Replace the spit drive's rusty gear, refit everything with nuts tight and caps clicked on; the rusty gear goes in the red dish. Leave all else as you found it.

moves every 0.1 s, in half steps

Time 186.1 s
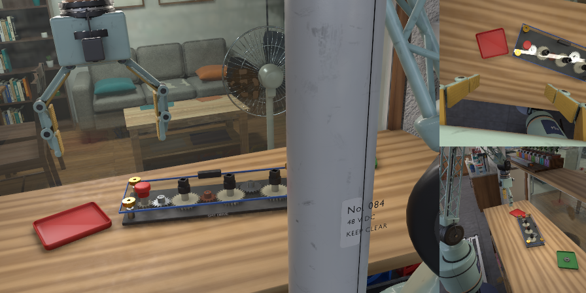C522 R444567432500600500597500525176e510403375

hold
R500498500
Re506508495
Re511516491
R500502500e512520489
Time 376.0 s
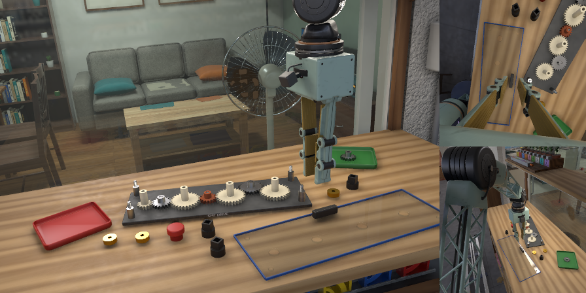C522 R543593446499600500467500594032e636445406

B500551500
B500556500
B500555500
B500550500
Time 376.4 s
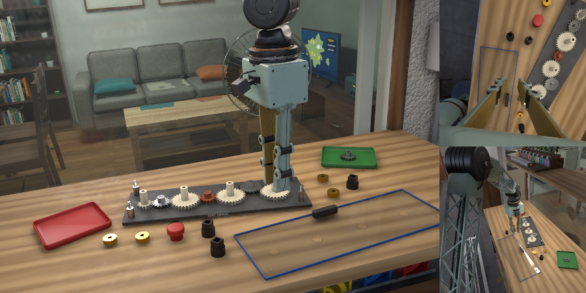C522 R520593440500600500467500594032e614445400

B500540500
B500527500
B500512500
hold
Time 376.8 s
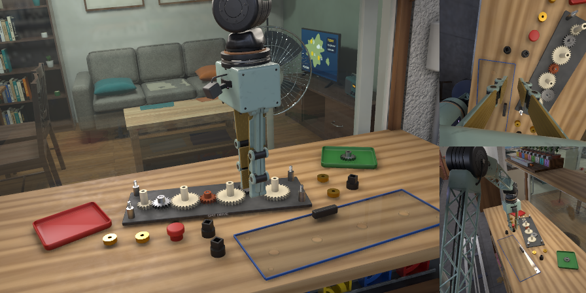C522 R510593438501600500467500594032e601445397

hold
hold
hold
hold
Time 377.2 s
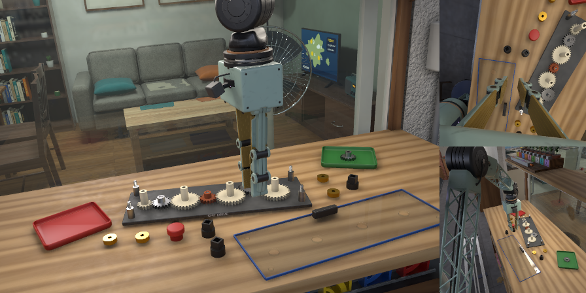C522 R511593438500600500467500594032e602445397

R486500517499506504500
R471500538497512508500
R454502563495516511500
R443502575496516512500
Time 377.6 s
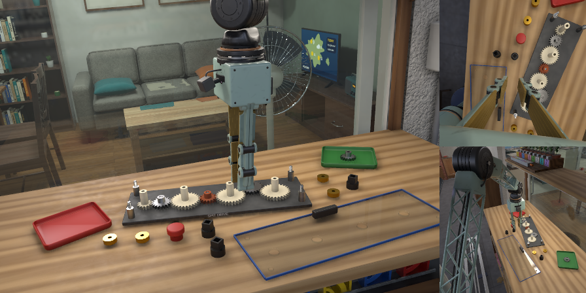C522 R504593447495600498475501597032e600448402

R438500583498514513500
R436502585500514514500
R438512583500516514500
R442522574501516516500
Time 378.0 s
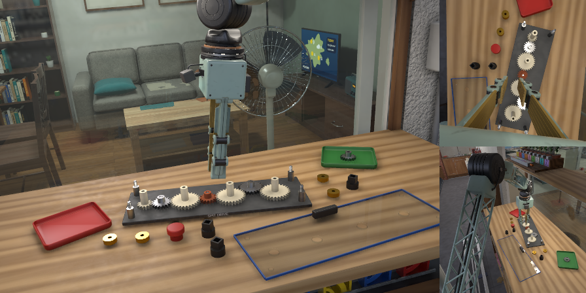C522 R491595464487599496486502599032e593455413

R457534555503516514500
R476538532503514514500
R488530514504510512500
R498516503
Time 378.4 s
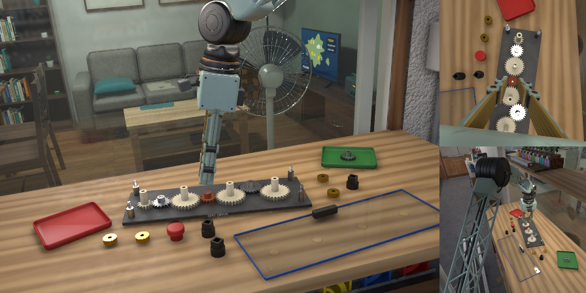C522 R486601470480598498494501600032e590460418

R501504498
R500504500
hold
hold
hold
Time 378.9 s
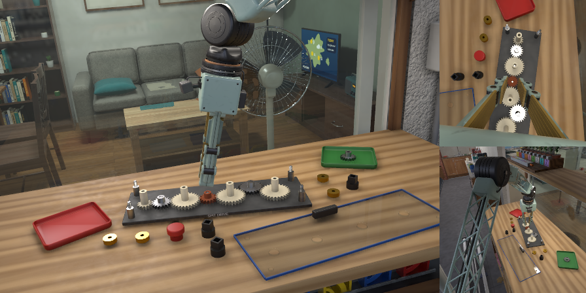C522 R486602470479598499494500600032e590459418

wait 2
R502514501
R502530501
R502538501
R502534501
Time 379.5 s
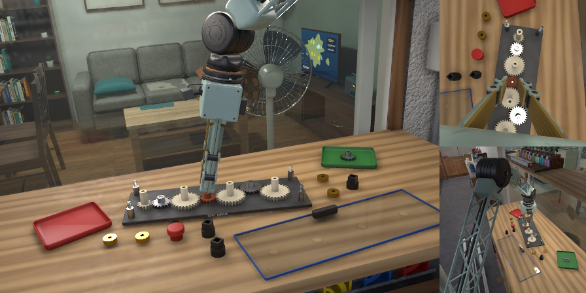C522 R486607471479598499494500600032e589461419

R500526500
R500518500
R501508498
R500504500
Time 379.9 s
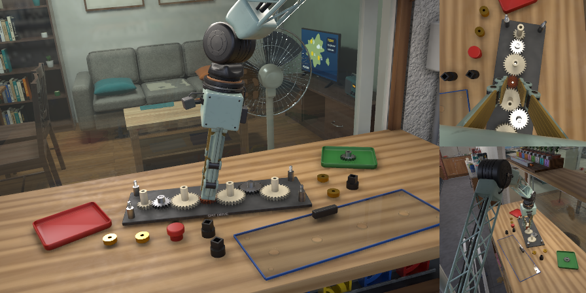C522 R486611471479598499494500600032e587462420

hold
R500502500499500497468
hold
R500500500500500500500
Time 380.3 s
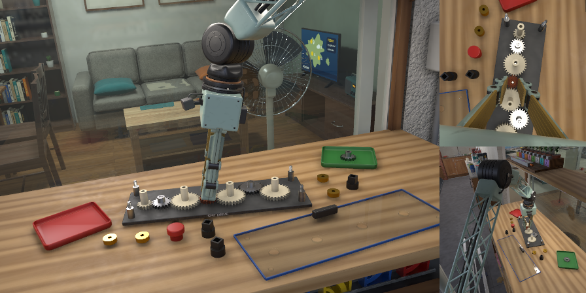C522 R486612470480598499494500600026e587463420

hold
hold
hold
hold
hold
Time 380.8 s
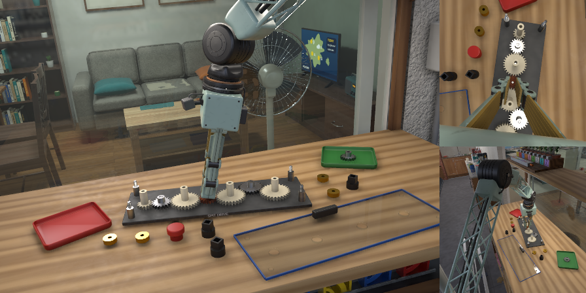C522 R486611471479598499494500600016e587463420

R500488500
R500474500
R500458500
R497450501
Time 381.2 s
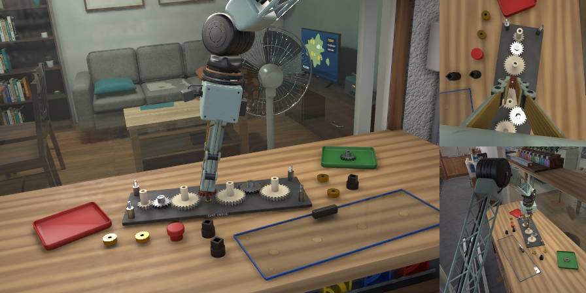C522 R486605471479598499494500600016e589461419

R485452497500504500500
R468464493500510500500
R439478490500512500500
R415488485500512500500
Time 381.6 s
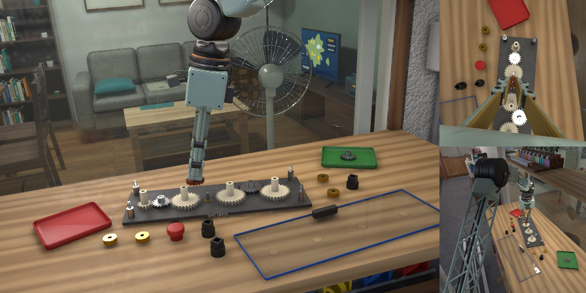C522 R477598469480598500501500600016e587461417

R402498481500512500500
R397500480502512501500
R394502481502512504500
R394502481501512506500
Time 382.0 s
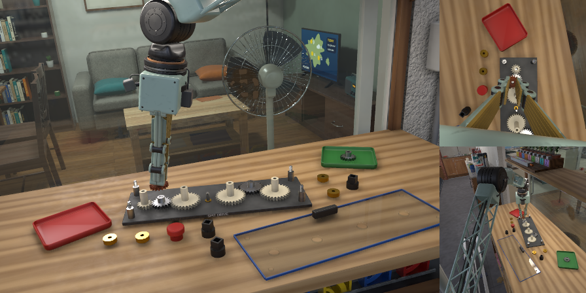C522 R456598465482598502510500599016e573473415

R397502480501512506500
R397500480501512506500
R396502482502512504500
R396502482502512504500
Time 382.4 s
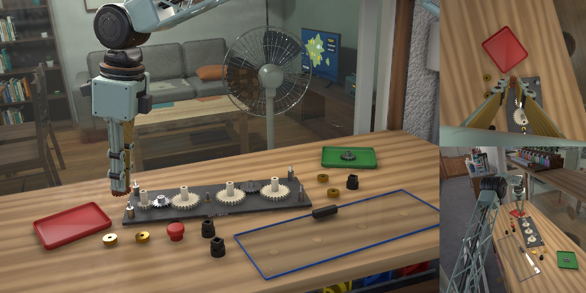C522 R434598460482598504519500598016e558488413

R399502481501512506500
R400502482501512506500
R411510485501510506500
R423518488501510503500
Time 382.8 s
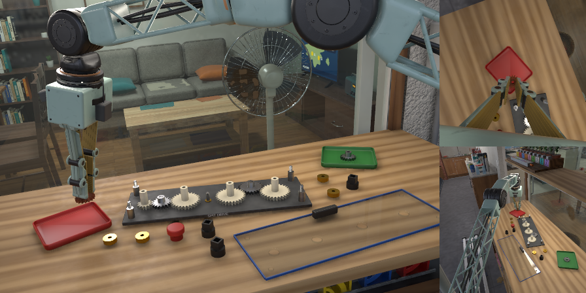C522 R415599457482598506527499596016e543510412

R436526490499510504500
R456536494499510504500
R475542497501510503500
R488530499
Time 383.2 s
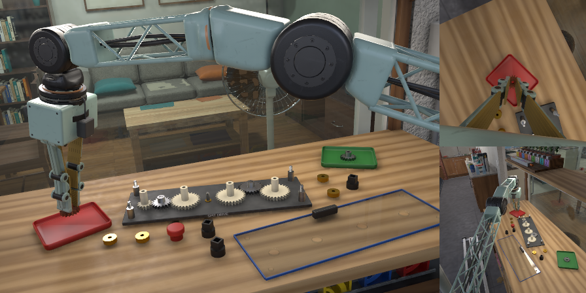C522 R407606455482598507534500594016e535528412

R496516499
R502504501
R502502501
hold
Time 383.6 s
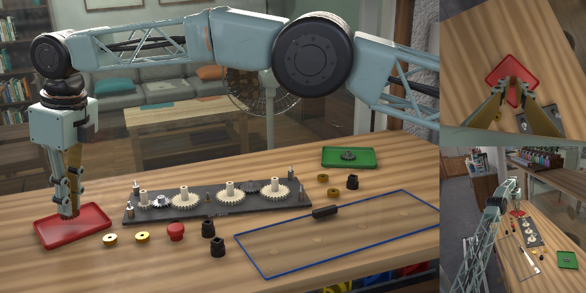C522 R407608455481598507534500594016e535527411

hold
hold
R500512500
R500524500
R500530500
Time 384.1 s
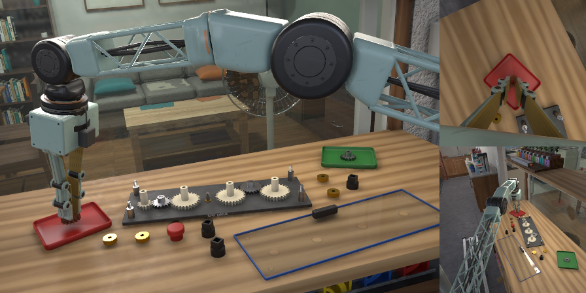C522 R407611455481598507534500594016e535528411

R500522500
R500512500501500503500
R500508500502500501517
R500504500
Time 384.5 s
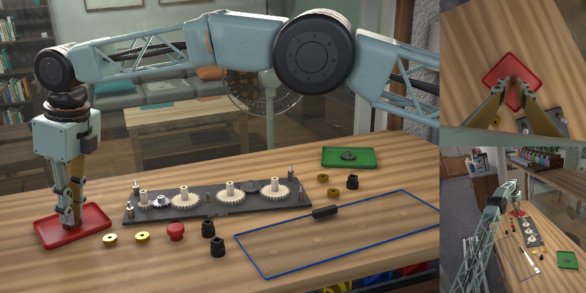C522 R407614455480598508534500594023e535526411

R498502499500500500500
R500500500
hold
hold
hold
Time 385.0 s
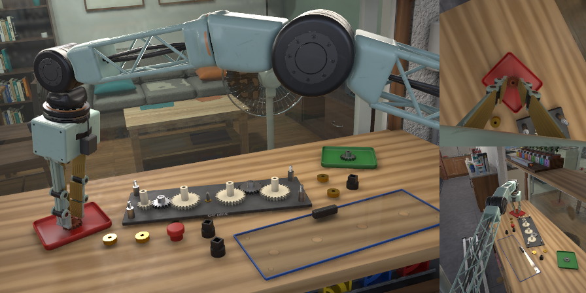C522 R407614455480598507534500594033e535526411

hold
R500486500
R502470501500500500512
R512448504500506500500
R523438509500510500500
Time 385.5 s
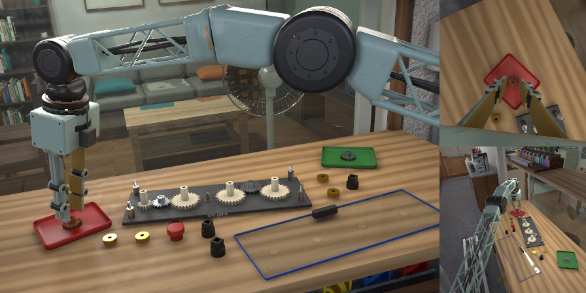C522 R408608456480598508536500593042e536524411

R546448517500510500500
R566470524498510499500
R583484531498510499500
R594490533500512500500
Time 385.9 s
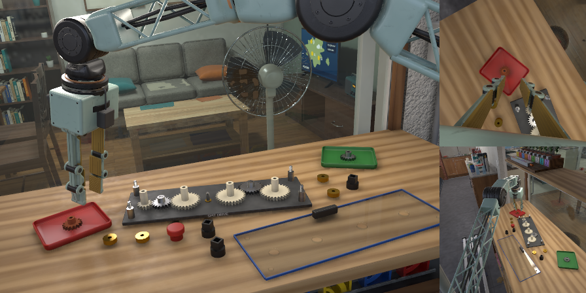C522 R420601460481598509543500590045e547504412

R603494534501512498500
R604498536499512497500
R603498537498514496500
R605498538498514496500
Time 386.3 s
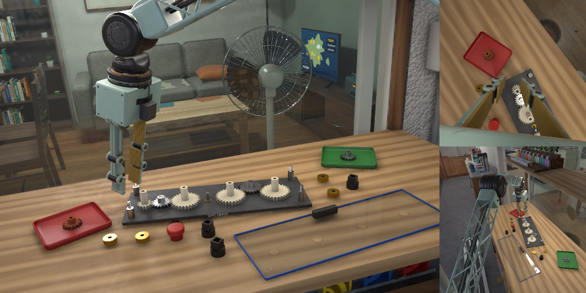C522 R442600468480597511551501586045e562483414

R603500537498512496500
R603500537501512496500
R603500537501512496500
R603498537499514494500
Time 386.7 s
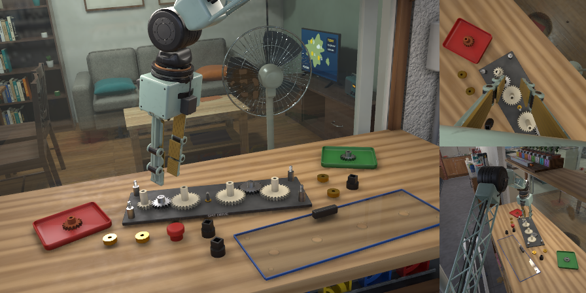C522 R464600476481597513558501581045e576470416

R605498538499514494500
R603500537499512494500
R603500537499512497500
R604500540499514497500
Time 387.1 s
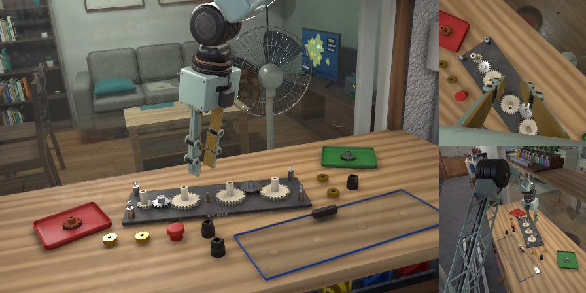C522 R486600484483597514566501575045e589461418

R603498537501514496500
R603498537499512494500
R603500537499512494500
R602500539499514497500
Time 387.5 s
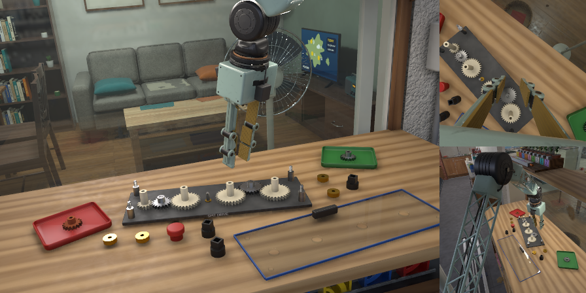C522 R508600492484598515573501569045e601454421

R600500538499514497500
R602498539501512496500
R603500537501512496500
R603500537501514496500
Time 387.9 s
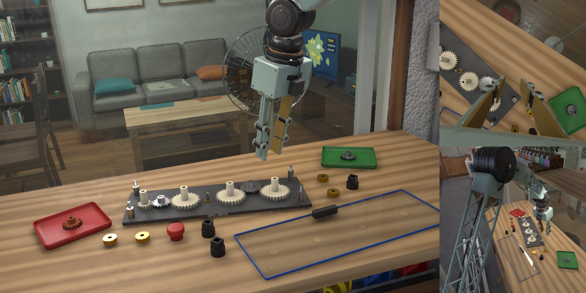C522 R529600500485598516578501562045e613448423

R604500540499514497500
R602500539499514497500
R605498538501512496500
R603500537501512496500
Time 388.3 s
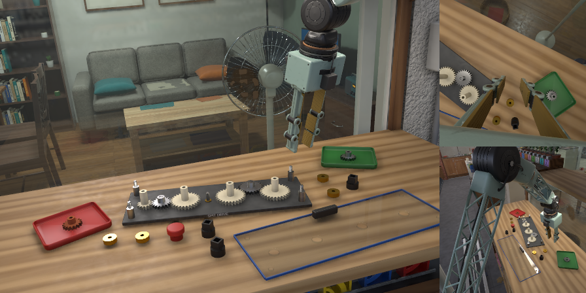C522 R551600508487598517584502554045e624444425

R603502537501514496500
R603500537501514496500
R600502538501514496500
R599506537499514497500
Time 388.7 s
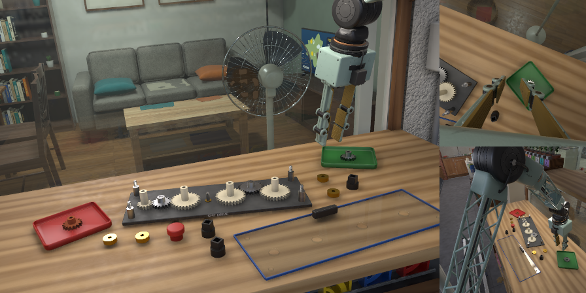C522 R573600517489598518589501546045e634441427

R585516532499512497500
R559530524501512496500
R531534512501510496500
R512526504
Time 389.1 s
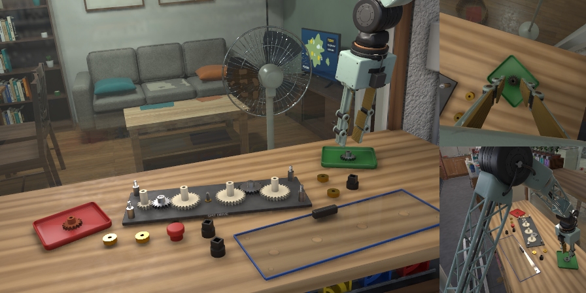C522 R586605521491598518592501538045e639442431

R502512501502502497500
R497506501
hold
R500502500
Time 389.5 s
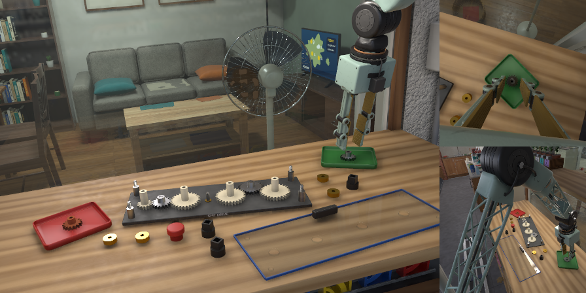C522 R587607522492598519593500538045e637443432

hold
hold
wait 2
R500514500500500500488
R497526501
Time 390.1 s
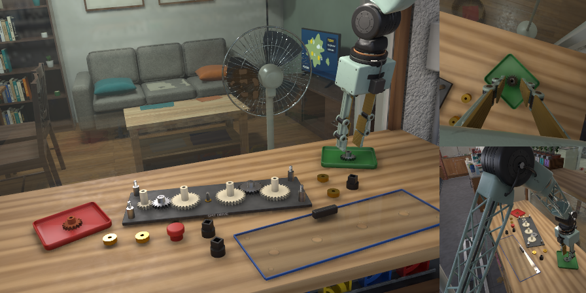C522 R587609521492598519593500538044e637443433

R497532501
R498522499
R501514498
R500510500
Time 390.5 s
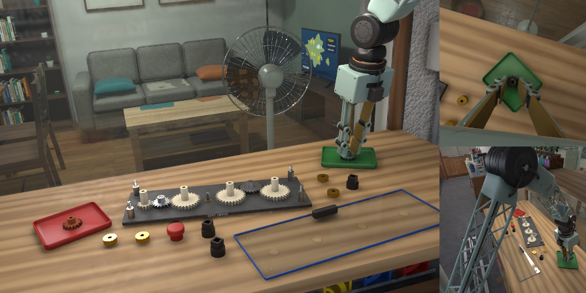C522 R586614521492598519593500538033e635445435

hold
R500502500
R500500500500500500466
hold
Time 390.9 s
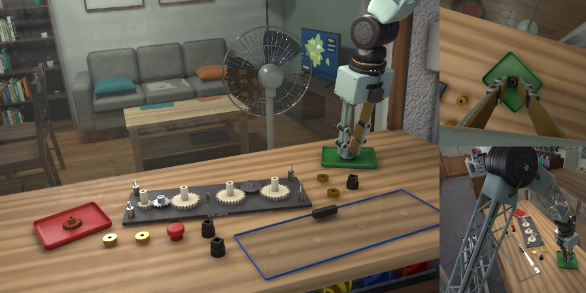C522 R586614522492598520593500538027e635445436

hold
hold
hold
hold
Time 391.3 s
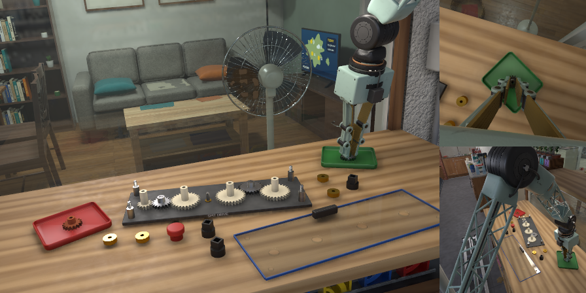C522 R586614522492598519593500538016e635445436

hold
hold
R500476500
R498452499500498500500
R490432493500488500500
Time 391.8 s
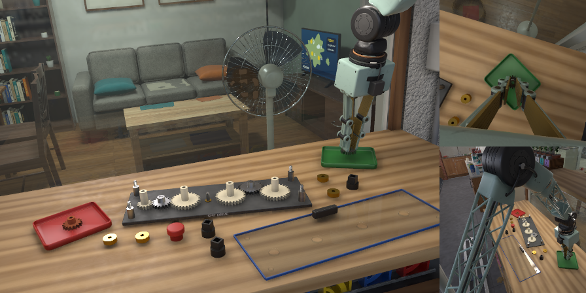C522 R586607521492598520592500539016e637444433

R475434487500476500500
R446448472498468499500
R418468460498468499500
R404490453499468502500
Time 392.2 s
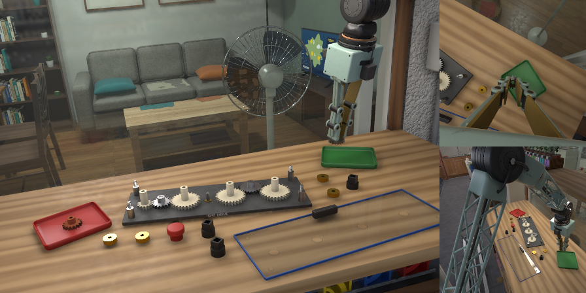C522 R573598515489598517581499558016e636440426

R400498451499468502500
R400500451498466503500
R399502450498466503500
R400500451498468503500
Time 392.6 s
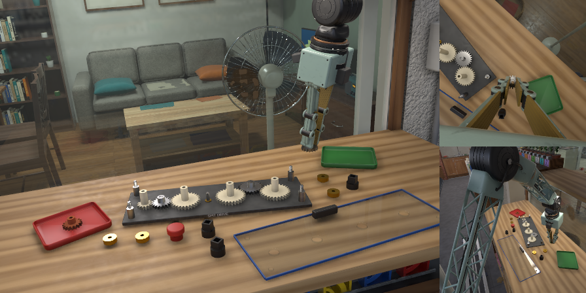C522 R553598504486598514565498576016e627442423

R400500451499468504500
R400502451499468504500
R402502449498466503500
R399500450498466503500
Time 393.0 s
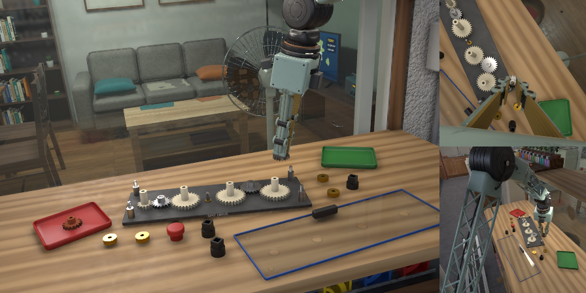C522 R532598494483598510545498589016e618445421

R400500451498468503500
R400502451497468505500
R400500451498466506500
R399500450499466504500
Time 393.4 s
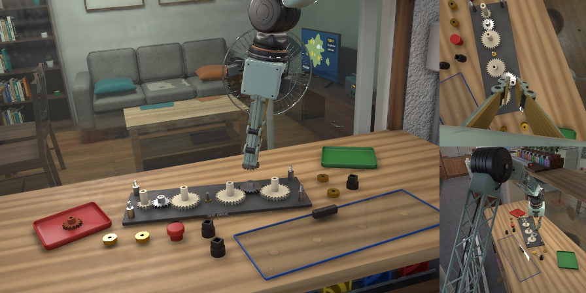C522 R511598483481598505523499597016e607450419

R399500450499468504500
R402502452498468503500
R409504456498468503500
R426510463498468503500
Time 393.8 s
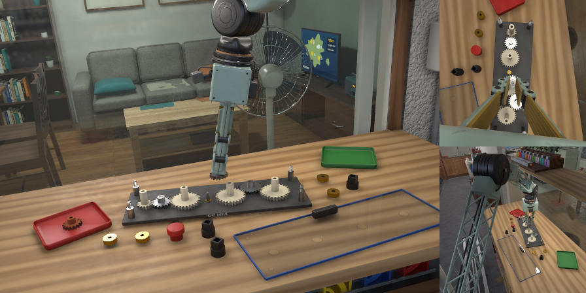C522 R491598473481598500499500600016e595456418

R445518474499470504500
R470526487499480504500
R491528496
R502522501
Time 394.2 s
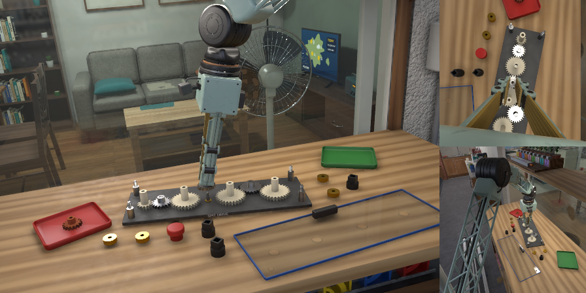C522 R486603470480598498488500599016e589460418

R503514502
hold
hold
hold
hold
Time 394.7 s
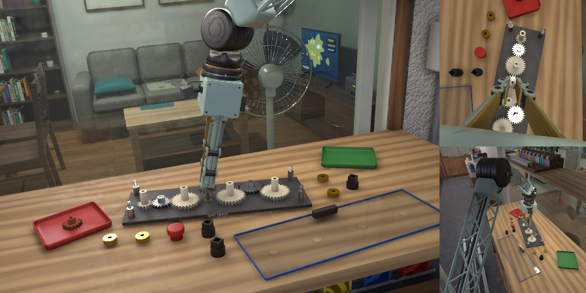C522 R486604471479598498488500599016e589461419

hold
R500502500
R500506500500502500500
R500510500
R500510500
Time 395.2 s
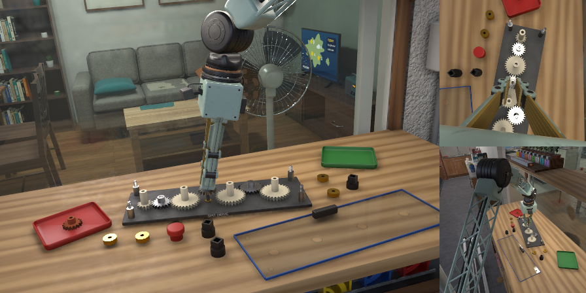C522 R486606471480598498489500599016e589461419

R500510500
R500510500
R500510500
R500510500
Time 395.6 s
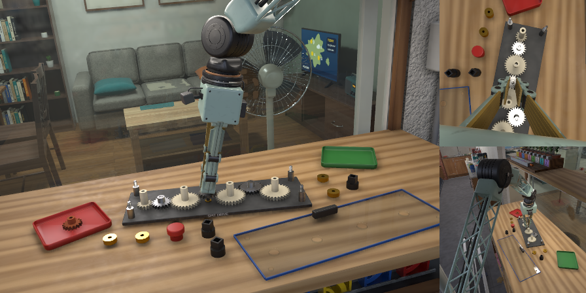C522 R486608471480598498489500599016e588462420

R501510498
R501512498
R500512500
R500512500
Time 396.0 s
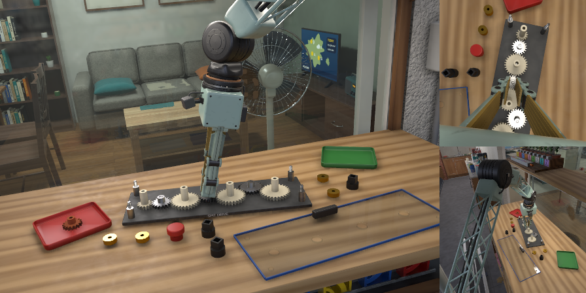C522 R486611470479598498489500599016e587463420

R500508500
hold
hold
R500500500500500500517
hold
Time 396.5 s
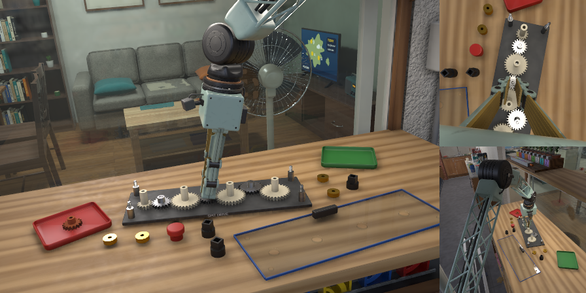C522 R486612470479598498489500599017e587463420

hold
hold
hold
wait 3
R500486500
